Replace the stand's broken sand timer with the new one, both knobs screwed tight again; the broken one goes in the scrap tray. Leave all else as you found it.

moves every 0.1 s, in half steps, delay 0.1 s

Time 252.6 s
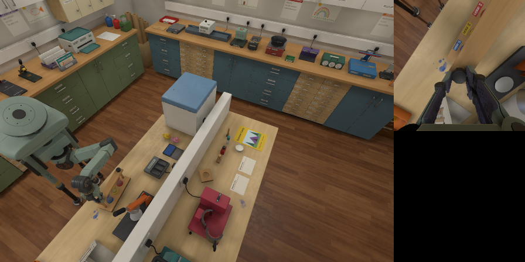C550 R349806364500600500597500524029e350780447

hold
hold
hold
R497500501500500500510
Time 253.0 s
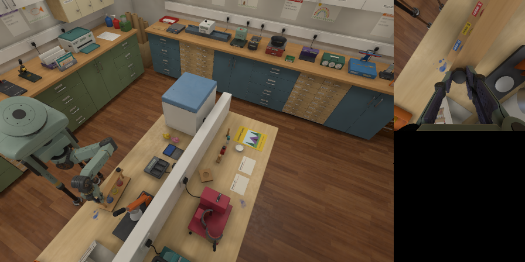C550 R349806364500600500597500523029e350779448

R497500501500500500509
hold
hold
R503500499500484500500
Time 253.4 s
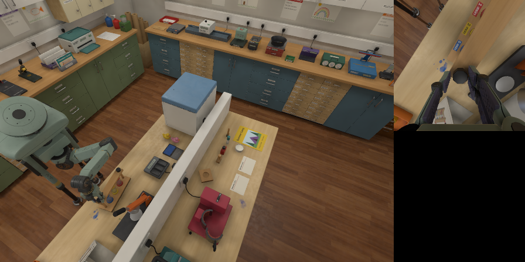C550 R349806364500600500597500523038e350779448

R500500500500444500500
R500500500500408500500
R500500500500392500500
R500500500499392502500e478456513
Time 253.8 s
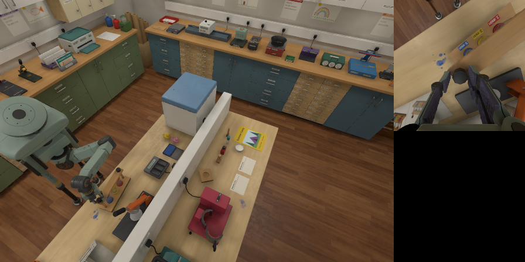C550 R349806364500600500577500564038e349776449

R500500500499394502500
R502500501500394500500e487474508
R500500500500392500500e492486504
R500500500500392500500e502502501
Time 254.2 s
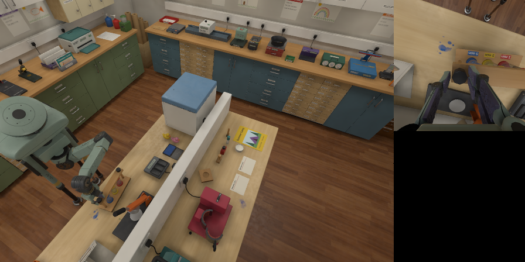C550 R349806364500600500510500600038e345768451

R500498500500390500500e502502501
R500500500500390500500e503504499
R500500500500390500500e497496501
R500500500500392500500e497498501
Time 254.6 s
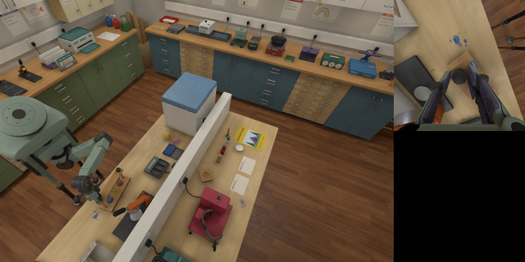C550 R349806364500600500436500577038e345768451

R500500500500394500500e500502500
R500500500500392500500e500502500
R500500500500392500500e504506499
R500500500500392500500e497494501
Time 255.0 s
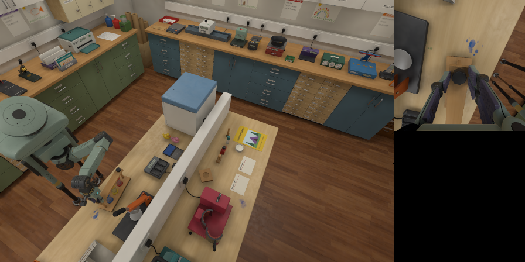C550 R349806364500600500400500509038e344768451

R500500500500394500500e500498500
R500500500500392500500e498498499
R500500500500392500500e503504499
R500500500500392500500e503504499
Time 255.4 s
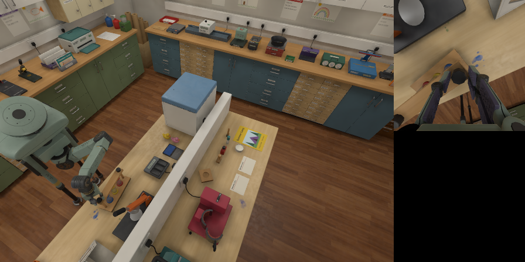C550 R349806364500600500423500436038e344768451

R500500500500392500500e500498500
R500500500502392501500e498498499
R500500500500394500500e497496503
R500500500500392500500e503504499
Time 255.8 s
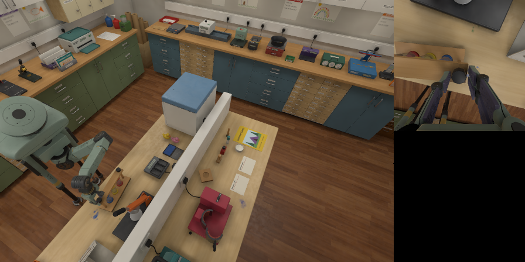C550 R349806364500600500490500400038e344767451

R499500502500392500500e500500500
R500500500500390500500e503504499
R500500500500392500500
R500500500500408500500
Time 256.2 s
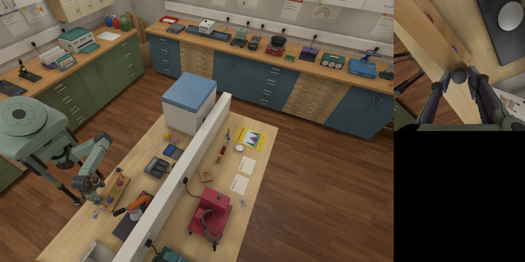C550 R349806364500600500564500423038e345768451

R500500500500448500500
R500500500500484500500
hold
R500500500500500500486
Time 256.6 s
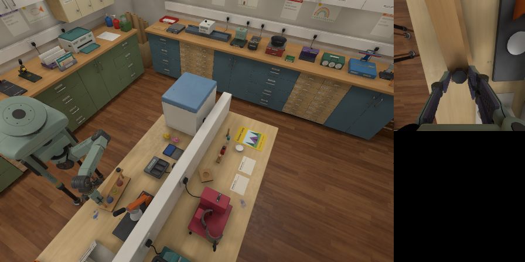C550 R349806364500600500585500448038e342764452

hold
hold
hold
hold
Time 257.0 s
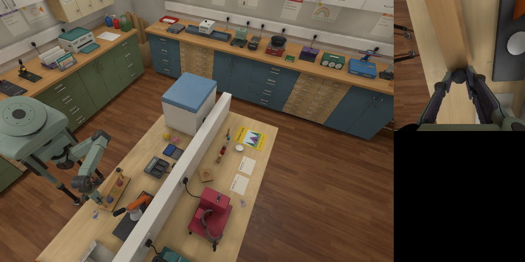C550 R349806364500600500585500448029e342764452

hold
R500500500500516500493e508514496
R500500500500556500500
R500500500500592500500
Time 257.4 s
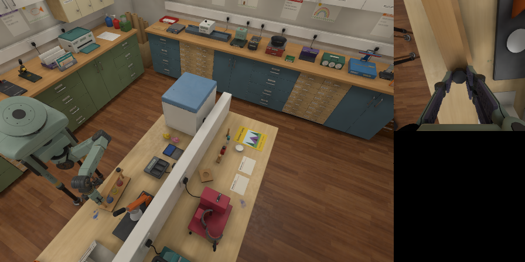C550 R349806364500600500580500441029e343764452

R500500500500608500500
R500500500500608500500
R500500500500606500500e523544485
R500500500500608500500e515528488
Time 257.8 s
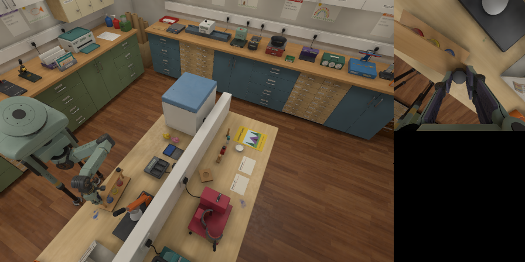C550 R349806364500600500517500401029e347773450

R501500498500608500500e506512494
R501500498500608500500e499498497
R501500498500608500500e501502498
R501500498500606500500e499496497
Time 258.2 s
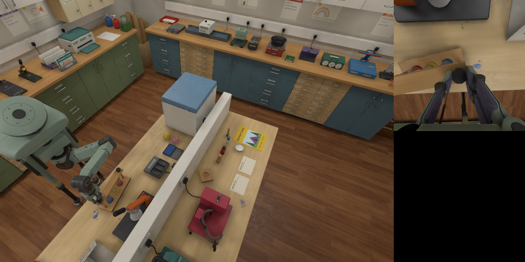C550 R349806364500600500443500418029e349777449

R501500498500610500500e501500498
R499500497500610500500e499496497
R499500497500608500500e499498497
R499500497500608500500e496490501
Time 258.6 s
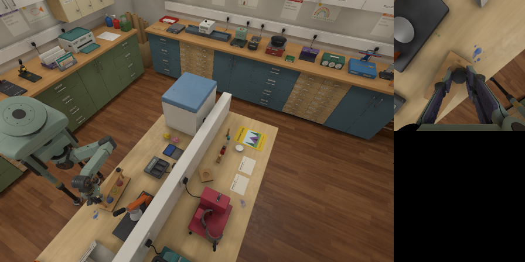C550 R349806364500600500401500483029e349777449

R499500497500608500500e499496497
R499500497500608500500e498494499
R499500497500606500500e501502496
R499500497500610500500e498496499
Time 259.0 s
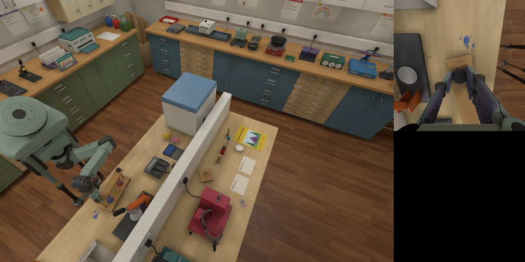C550 R349806364500600500418500557029e349776449

R497500497500610500504e501504496
R497500497500608500500e498496499
R497500497500608500500e501502496
R496500499500606500500e500498500
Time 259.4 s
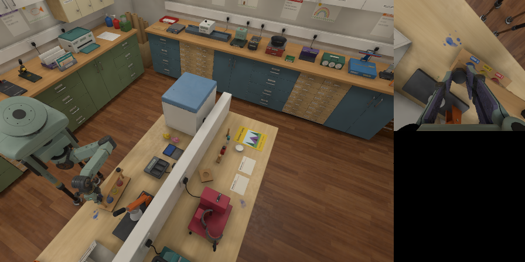C550 R349806364500600500483500599029e349776449

R496500499500610500500e503504499
R496500499500608500500e497494501
R496500499500606500500e501502498
R496500499500606500500e501502498
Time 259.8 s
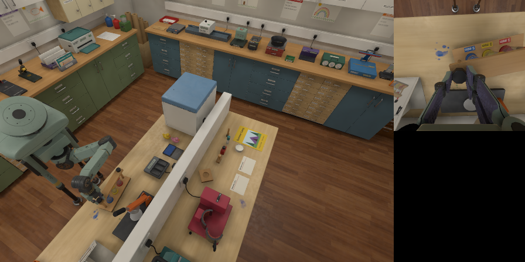C550 R349806364500600500557500582029e349776449

R498500499500608500500e503504499
R498500499500594500500
R498500499500554500500
hold
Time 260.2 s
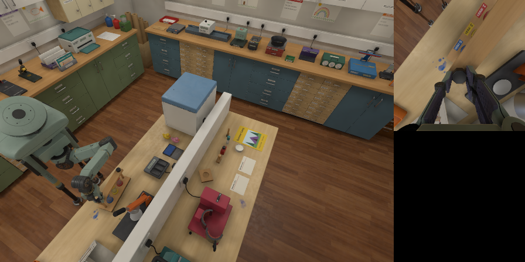C550 R349807364500600500597500526029e350778448

hold
R498500499500500500510
R498500499500500500509
hold
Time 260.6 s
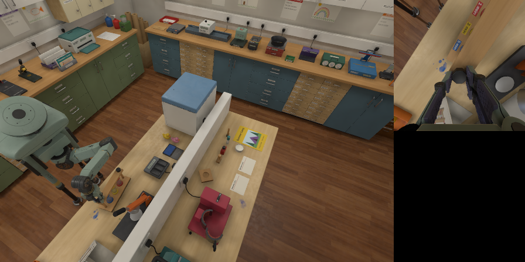C550 R349807364500600500597500523031e350779448

hold
R501500503502496501500
R499500502502464501500
R500500500500424500500
